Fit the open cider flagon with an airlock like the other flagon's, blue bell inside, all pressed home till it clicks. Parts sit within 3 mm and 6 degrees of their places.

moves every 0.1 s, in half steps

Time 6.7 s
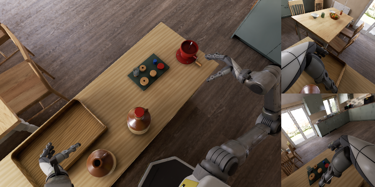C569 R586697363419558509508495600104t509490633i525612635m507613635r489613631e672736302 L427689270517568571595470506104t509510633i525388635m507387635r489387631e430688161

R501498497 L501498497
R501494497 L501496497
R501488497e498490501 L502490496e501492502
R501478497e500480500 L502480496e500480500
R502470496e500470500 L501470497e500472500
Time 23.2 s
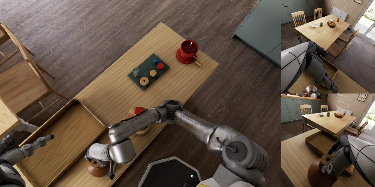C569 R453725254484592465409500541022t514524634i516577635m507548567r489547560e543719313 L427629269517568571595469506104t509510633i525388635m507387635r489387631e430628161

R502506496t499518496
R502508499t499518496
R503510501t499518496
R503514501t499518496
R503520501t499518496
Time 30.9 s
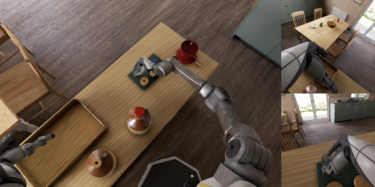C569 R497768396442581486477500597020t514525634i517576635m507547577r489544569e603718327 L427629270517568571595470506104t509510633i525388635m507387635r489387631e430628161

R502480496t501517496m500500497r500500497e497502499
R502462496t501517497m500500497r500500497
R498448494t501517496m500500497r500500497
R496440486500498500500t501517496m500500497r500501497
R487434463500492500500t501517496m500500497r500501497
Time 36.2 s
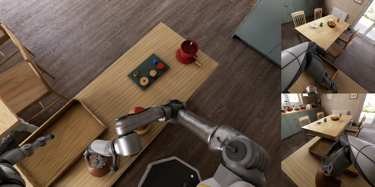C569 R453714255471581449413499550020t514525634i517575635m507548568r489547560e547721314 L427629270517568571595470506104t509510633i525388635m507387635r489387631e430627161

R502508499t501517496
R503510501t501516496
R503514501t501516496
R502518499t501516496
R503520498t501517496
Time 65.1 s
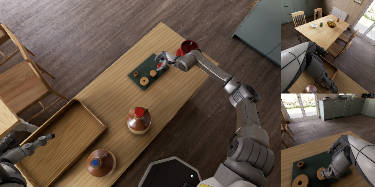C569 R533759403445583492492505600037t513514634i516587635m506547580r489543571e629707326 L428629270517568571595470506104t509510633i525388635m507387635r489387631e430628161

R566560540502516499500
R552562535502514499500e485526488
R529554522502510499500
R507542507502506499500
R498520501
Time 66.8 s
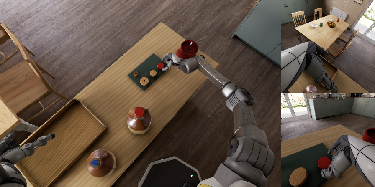C569 R543776412445584498504505600037t513514634i516587635m506547580r489543571e626712324 L428629270517568571595470506104t509510633i525388635m507387635r489387631e430628161

R489516498
R489518498t500502500i500498500
R492514498t501506500i500495500
R493506497t501505500i500495500
Ri500495500
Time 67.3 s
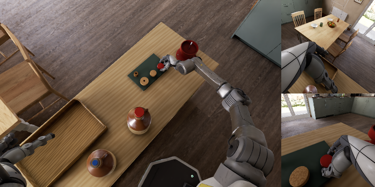C569 R540781412445584498504505600030t513519634i516583635m506547580r489543571e622714324 L427629270517568571595470506104t509510633i525388635m507387635r489387631e430628161

Rt500502500i500495500
Rt500502500i500495500
R501498497498500501500t500498500i499500500
Rt500505499i500494499m500500499r500500499
Rt501513498i501488498m500500496r500500497
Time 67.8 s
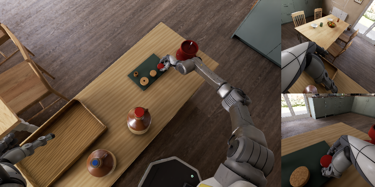C569 R540780412445583498504505600029t513519634i516580635m506547580r489543571e622714324 L428629270517568571595470506104t509510633i525388635m507387635r489387631e430628161

R501496497t501517497i502483497
R499478496t501515498m500500497r500500497
R494456492t501517497i502483496m500500497r500500497e509490503
R476436478500494500500t501518497m500500497r500500497e513486506
R456424462500486500500t501518497m500500497r500500497e509482511
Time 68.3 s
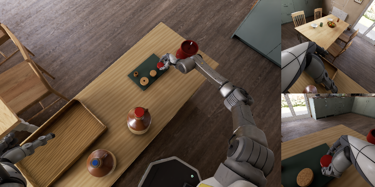C569 R538773410445583497502505600026t514521634i517578635m507548574r489544566e625712324 L428629270517568571595470506104t509510633i525388635m507387635r489387631e430628161

R441430448500482500500t501518497m500500497r500501497e502484511
R432440437500482500500t501518497m500500497r500501497e495490511
R429448430500482500500t501518497m500500497r500501497e489496509
R429454427500482500500t501518497m500500497r500501498e484500508
R428456425498480501500t501518497m500501498e478502510
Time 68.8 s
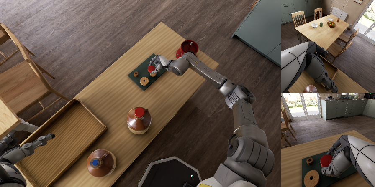C569 R520757393447584489486505599026t514521634i517578635m507548569r489545561e624710326 L427629270517568571595470506104t509510633i525388635m507387635r489387631e430628161

R429458422498480501500t501518496r499502499e475502512
R432462420500482500500t501518496m500501499e472504512
R434462419500482500500t501518496e468506509
R434462416498482501500t501518497e463506510
R436462415498482501500t501518497e460506512
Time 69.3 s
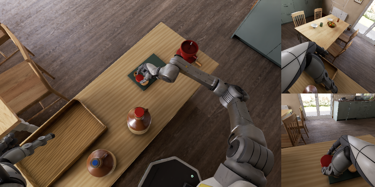C569 R501747371449584480470505595026t514521634i517578635m507549568r488547560e617711328 L428629270517568571595470506104t509510633i525388635m507387635r489387631e430628161

R439464413497482499500t501518497e459506511
R442462414500482500500t501518497e456506510
R445462411500480500500t501518496e453506510
R447462410498480501500t501518496e451508509
R449462409498482501500t501518496e445508508
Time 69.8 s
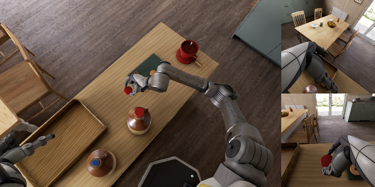C569 R485738347453584471454505589026t514521634i517578635m507549568r488547560e606713331 L428629270517568571595470506104t509510633i525388635m507387635r489387631e430628161

R452462407499482498500t501518497e442506507
R455460405499482498500t501518497e440504507
R458460405500482500500t501518497e438504505
R461460406500482500500t501518497e436506502
R463460405498482501500t501518496i501484497e432504500
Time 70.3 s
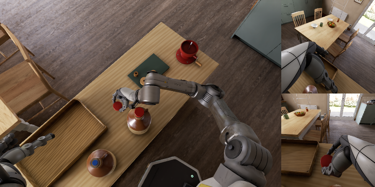C569 R473727321459584464440505580027t514521634i517578635m507549568r488547560e590715332 L427629270517568571595470506104t509510633i525388635m507387635r489387631e430627161

R466460402498482501500t501518496e431502498
R469460400500482500500t502518496e427502496
R471460399500482500500t501517496i502483496e423500494
R474462400499482498500t501516497e421498490
R474464400499482498500t501516497e420500484
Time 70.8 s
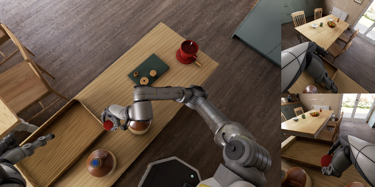C569 R464717294466584457428506569026t514521634i516579635m507549568r488547560e571715330 L427629270517568571595470506104t509510633i525388635m507387635r489387631e430627161

R475466399498482501500t501517497e421498479
R475472401498482501500t501517497e424498476
R478478409500484500500t501517497e426498472
R480486431500490500500t501517497e444500475
R485492452498494501500t501517497
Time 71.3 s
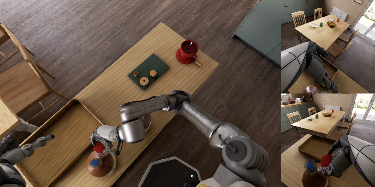C569 R458711269472584453419506558026t514521634i516578635m507549568r488547560e551715323 L427629270517568571595470506104t509510633i525388635m507387635r489387631e430627161

R493496476t501518497
Rt501518497
R503498501500500500500t501518497
Rt501518496
R503500498t501518496
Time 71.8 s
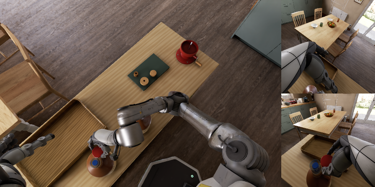C569 R457710266473583452418506557026t514521634i516578635m507549568r488547560e548714322 L427629270517568571595470506104t509510633i525388635m507387635r489387631e430627161

R499500491t500518496
R495500482t500517497
R491500472t500517497
R488500465t500517497
R487502463t500518496e473506475
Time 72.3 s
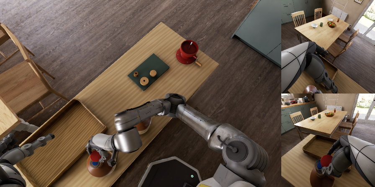C569 R454711260473583452418506557026t514521634i516578635m507549568r488547560e544715319 L427629270517568571595470506104t509510633i525388635m507387635r489387631e430627161

R488504467t500518496e479508476
R493504476t500518496e484506484
R498506487t500517497
R501506494t500517497
R502506499t500517497
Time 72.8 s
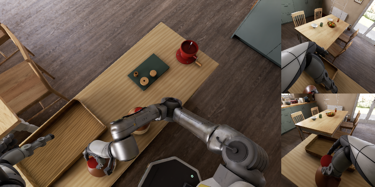C569 R452713255473584452418506557026t514521634i516578635m507549568r488547560e541716315 L427629269517568571595469506104t509510633i525388635m507387635r489387631e430628161

R503508501t500518496
R503510501t500518496
R502512499t500518496
R502512499t500517497
R503510501t500517497
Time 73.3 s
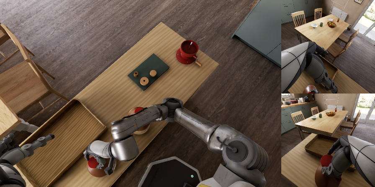C569 R452716255473583452418506557026t514522634i516579635m507549568r488547560e543717315 L427629270517568571595470506104t509510633i525388635m507387635r489387631e430628161

R503508501t500517497
R500504500t500518497
Rt499518496i502484497
Rt500518496
R503498501t500518496i502485497
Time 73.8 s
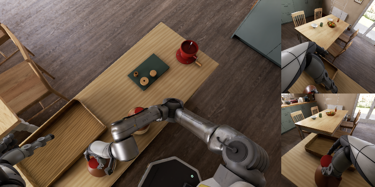C569 R452717255473584452418506557027t514520634i516577635m507549568r488547560e543718315 L427629269517568571595469506104t509510633i525388635m507387635r489387631e430628161

Rt500514498i502489498
Rt500505499i501496499
Rt500499500i499500500
Ri499501500
hold
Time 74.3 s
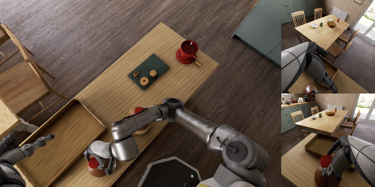C569 R452717255473584452418506557030t513518634i516579635m507549568r488547560e543718315 L427629270517568571595469506104t509510633i525388635m507387635r489387631e430628161

Rt500499500i500501500
Rt500498500i500503500
hold
R502496499
R503482498t500498500i500503500m500499504r500498504
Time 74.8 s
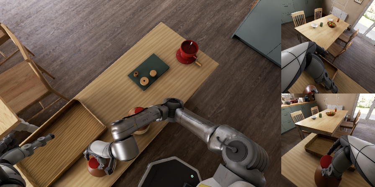C569 R452717255473584452418506557033t513516634i516582635m507549568r488547560e543718315 L427629270517568571595470506104t509510633i525388635m507387635r489387631e430628161

R509470496t500499500i500503500m500499506r500499505e487490499
R524476489i500503500m500500506r501499506e493498497
R537486480t500501500m500500507r501499506e502504496
R539496479m500500506e507508496
R531500482m500499505r500499504
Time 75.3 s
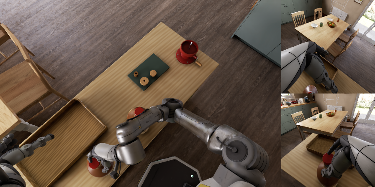C569 R458712251473583452418506557035t513516634i516585635m507548578r489544569e542718315 L427629270517568571595470506104t509510633i525388635m507387635r489387631e430627161

R518500491r500499502
hold
R502500499
hold
hold
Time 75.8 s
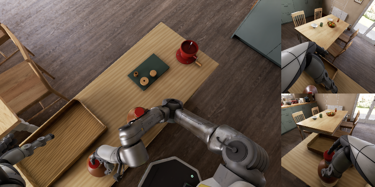C569 R460713250473583452418506557034t513516634i516585635m507547580r489544571e543718314 L427629270517568571595469506104t509510633i525388635m507387635r489387631e430628161

hold
R506498501
R506500501
hold
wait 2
R503500501
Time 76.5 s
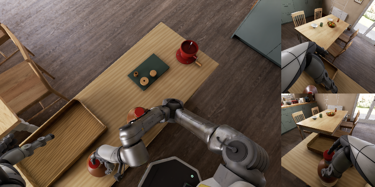C569 R461713250473583452418506557034t513516634i516585635m507547580r489544571e543718315 L427629270517568571595470506104t509510633i525388635m507387635r489387631e430628161

R501506502
R500510500
R502510499
R503514498
R502518499i499502501
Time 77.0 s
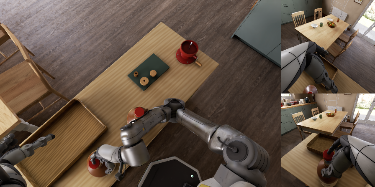C569 R461714251472583453418504557034t513516634i518585635m507547580r489544571e545719315 L428629270517568571595470506104t509510633i525388635m507387635r489387631e430628161

R501522497
R501524497i498502501
R499530496i497503500
R499534496
R499538496i496504501e512516489
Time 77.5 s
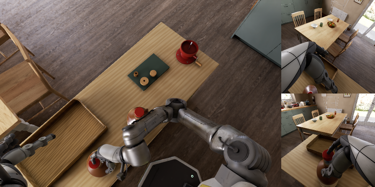C569 R461715251469583453418501557033t513516634i519584634m507547580r489544571e547719315 L428629270517568571595470506104t509510633i525388635m507387635r489387631e430628161

R499540496e511518488
R497500499499500498500i495505502e497496502
Ri493505501
hold
Ri498501500
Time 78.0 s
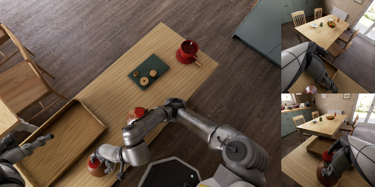C569 R460714251468582454418500557034t513516634i515586636m507547580r489544571e547719316 L427629270517568571595469506104t509510633i525388635m507387635r489387631e430628161

hold
hold
R502484499i499499500
R502460499i499499499
R502446499i501498499
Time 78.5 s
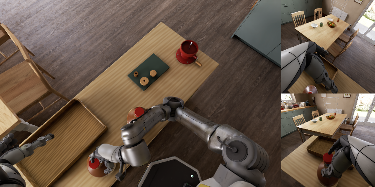C569 R460709251469583453418502557035t513516634i514587635m507547580r489543571e543717316 L427629270517568571595469506104t509510633i525388635m507387635r489387631e430628161

R503450498i502499500e466464513
R503462498e473462518
R504474499e483468518
R503488501
L503500501
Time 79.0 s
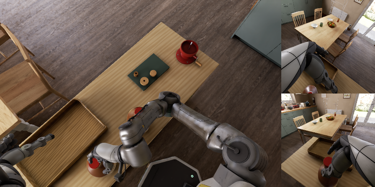C569 R460701251469583453418502557034t513516634i516586636m507547580r489543571e537709320 L427629270517568571595470506104t509510633i525388635m507387635r489387631e430627161

hold
hold
R507478503t500498500i500502500e492472517
R511454509t499494500i500506500e485446534
R518434524t499491500i500509500e487424549
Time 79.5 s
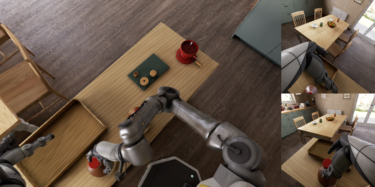C569 R462695253469583453418502557040t512512634i516590636m507547580r489543571e535703323 L427629270517568571595470506104t509510633i525388635m507387635r489387631e430627161

R526420535t498489500i500510500e495412557
R534416547t498490500i500510500e510426551
R539426551
R532444541e527450540
R522462526e527450537
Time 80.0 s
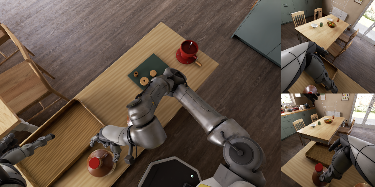C569 R470677264469583453418502557057t510501634i516602636m507547580r489543571e538684337 L428629270517568571595470506104t509510633i525388635m507387635r489387631e430628161

R512480514e519470521
hold
hold
hold
hold
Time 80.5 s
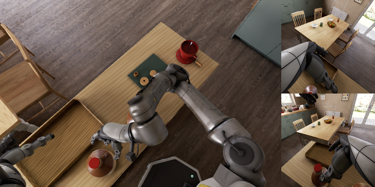C569 R470675266469583453418502557058t510500634i516602636m507547580r489543571e540680339 L427629270517568571595469506104t509510633i525388635m507387635r489387631e430627161

hold
hold
hold
hold
hold
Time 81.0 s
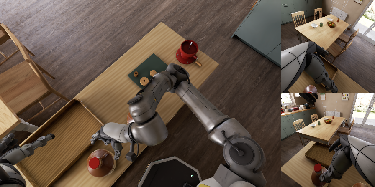C569 R470675266469583453418502557058t510500634i516602636m507547580r489543571e540680339 L427629270517568571595470506104t509510633i525388635m507387635r489387631e430627161

done
